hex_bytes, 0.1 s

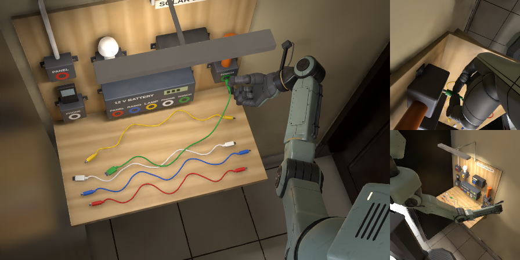R 186 1365 802, -99 10 3, 10 99 1, 0, tips 22 42 128, 25 66 131, 8 54 76, -14 52 68. Base. Camera 2405, 6 90 43, 100 -7 0

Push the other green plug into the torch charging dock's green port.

80A801804800800800FFF80780E7FA8037F17F4800800800800800800800800800
